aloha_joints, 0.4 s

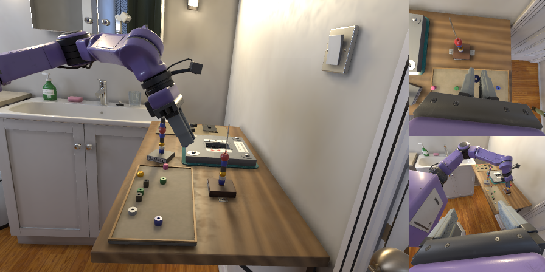R joints 125 61 99 107 131 83 -74, 365 -85 1278, -6 86 -50, 95 21 25, 94. L joints 129 61 57 96 62 82 26, 614 374 1025, 49 14 -86, 27 -96 0, 16. Torso joints 685. Camera 820 -151 1216, -29 91 -31, 94 33 9
[2.257, 1.057, 0.994, 1.669, 1.075, 1.436, 0.454, 0.17, 2.175, 1.062, 1.734, 1.876, 2.288, 1.456, -1.291, 1.00, 0.685]

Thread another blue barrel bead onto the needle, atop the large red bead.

[2.197, 0.893, 1.033, 1.192, 1.230, 1.438, 0.158, 0.11, 2.174, 1.061, 1.734, 1.875, 2.288, 1.456, -1.292, 1.00, 0.684]
